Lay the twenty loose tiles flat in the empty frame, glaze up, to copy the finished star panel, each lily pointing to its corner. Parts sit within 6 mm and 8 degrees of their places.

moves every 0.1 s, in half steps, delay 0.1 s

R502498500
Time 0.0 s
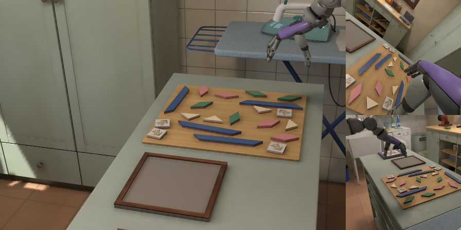C528 R581641601500600500407500538093t515490622i521603619m504605623r487605619l472601598e627593578

hold
Ri501500500r500493502l500498501
Ri502500500m501500500r500464501l501481507
Rm502500500r501442485l504457503
Rm502500500r503438464l509439482
Ri501500500r504460461l509451468
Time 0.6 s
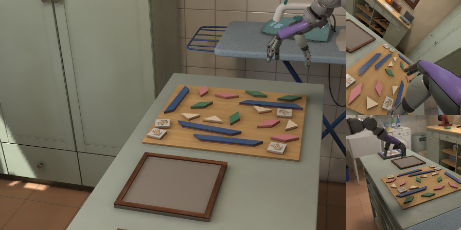C528 R581641601500600500407500538093t515490622i523603619m505605623r487559616l474572605e627593578

Rr503483471l507473470
hold
hold
R502500500l501500498
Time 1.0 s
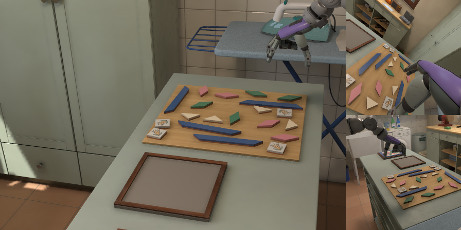C528 R581641601500600500407500538093t515490622i524603619m506605623r491532580l481533573e627593578

Rr500500498l501500498e500500500
Re500498500
Re500494498
Re500494498
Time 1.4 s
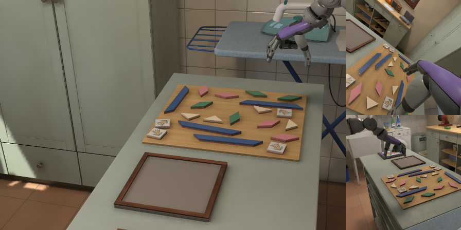C528 R581641602500600500407500538093t515490622i524603619m506605623r491532578l481532571e627593578

Re500494498
Re502494498
Re500494498
R502498498
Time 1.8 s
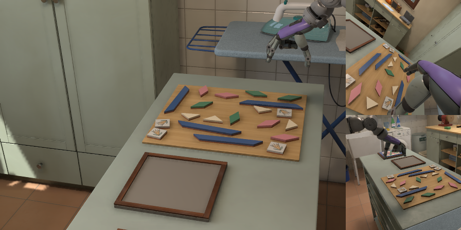C528 R581641601500600500407500538093t515490622i524603619m506605623r491532578l481532571e627592578

Re498498500
hold
hold
hold
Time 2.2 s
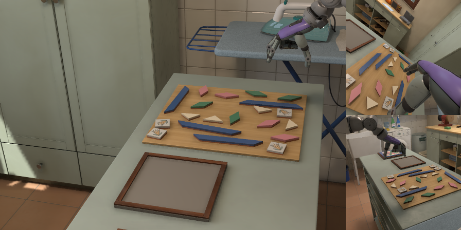C528 R581641601500600500407500538093t515490622i524603619m506605623r491532578l481532571e627591578

B501499500
B508495500
B519489500
B530482500
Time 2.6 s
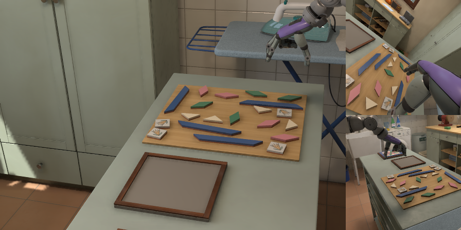C528 R579640604500600500407500538093t515490622i524603619m506605623r491532578l481532571e625591581

B539476500
B547471500
R500500504 B553468500
B555467499
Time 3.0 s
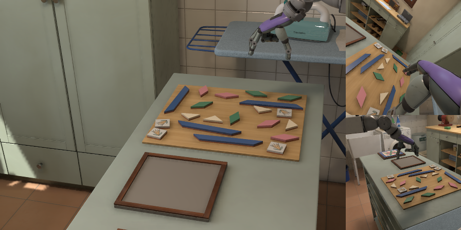C528 R565641622500600500407500538093t515490622i524603619m506605623r491532578l481532571e611591599

B554467499
B550469500
B543473500
B534479500
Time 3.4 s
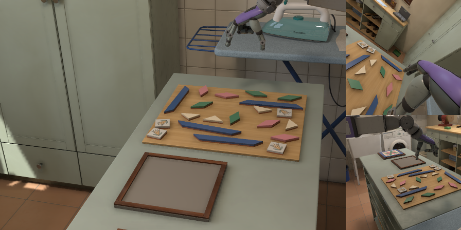C528 R551641643500600500407500538093t515490622i524603619m506605623r491532578l481532571e597591619

B525485500
B513493500
hold
hold
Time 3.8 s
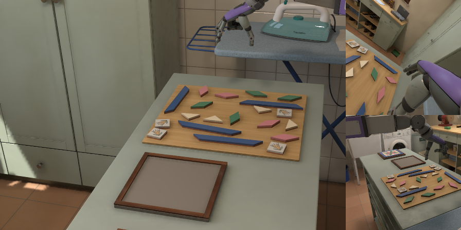C528 R546641649500600500407500538093t515490622i524603619m506605623r491532578l481532571e593591625

R500498498
hold
hold
hold
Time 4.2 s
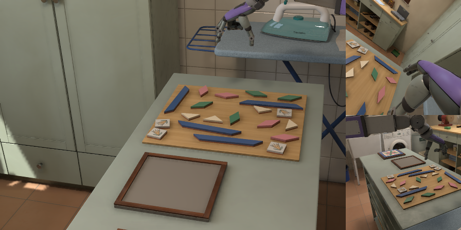C528 R546641649500600500407500538093t515490622i524603619m506605623r491532578l481532571e592591625

R488510499t500501500m500499500
R472526499t500504500i500497501m500496500
R450546498500498500500t500508500i500494502m500492500
R434560499t500510500i500491503m500490500
R422572499t500511500i500492502m500489500
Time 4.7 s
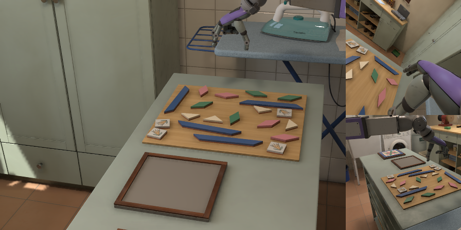C528 R539647648501600500407501537089t515496622i524599620m506600623r491532578l481532571e584598626

R414576498500498502500t500511500i500491502m500489500
R412578498t500511500i500491501m500489500
R412580498502498502500t500510500i500490501m500489500
R414580498502498500500t500507500i500489500m500490500
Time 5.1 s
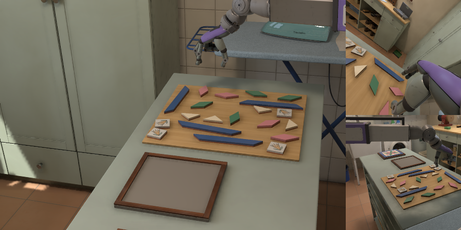C528 R522663648500600499407501536063t515509622i524588623m506586623r491532578l481532571e568612627

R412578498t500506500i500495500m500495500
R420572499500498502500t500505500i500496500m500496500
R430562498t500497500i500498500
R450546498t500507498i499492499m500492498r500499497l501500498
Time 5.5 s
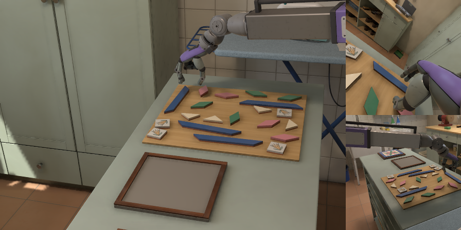C528 R505678647501600500406501535047t515516622i524580623m506578623r491532578l481532571e552625628

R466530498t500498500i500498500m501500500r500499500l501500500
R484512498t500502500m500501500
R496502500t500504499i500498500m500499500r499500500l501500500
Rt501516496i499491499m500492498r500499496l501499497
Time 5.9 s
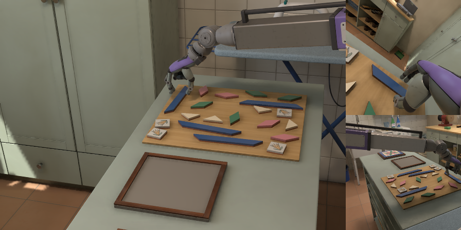C528 R499684647500600500406500535045t515517622i524577623m506576623r492531578l482532570e547628628

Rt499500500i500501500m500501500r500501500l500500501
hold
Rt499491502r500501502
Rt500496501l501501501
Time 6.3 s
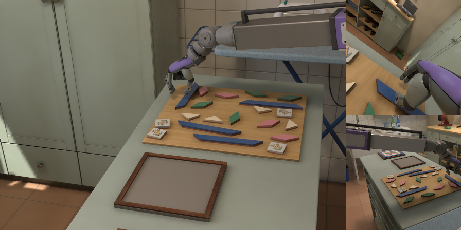C528 R499684647500600500406500535041t515520621i523576623m506576622r491532578l481532570e548629628

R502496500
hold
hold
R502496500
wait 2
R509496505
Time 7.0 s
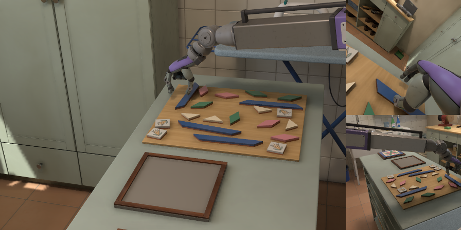C528 R499684647500600500406500535045t515517622i524577623m506577623r491532578l482532571e548628628

R517494510
R526494519
R532496524
R535498526
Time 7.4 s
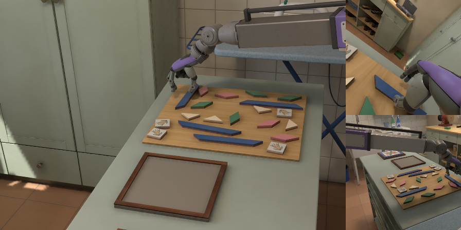C528 R503683650500600500406500535045t515517622i524577623m506577623r491532578l482532571e551628631

R534498524
R526500519
R519502512
R511502507
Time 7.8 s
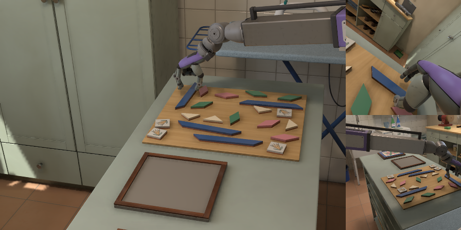C528 R508684654500600500406500535045t515517622i524577623m506577623r491532578l482532571e556628634

hold
hold
hold
R500506498502500500500
R500516498
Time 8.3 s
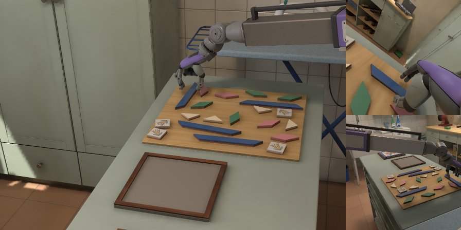C528 R508684655500600500406500535045t515517622i524577623m506577623r491532578l482532571e556629634

R500528498
R502532500
R502528500
R502516500
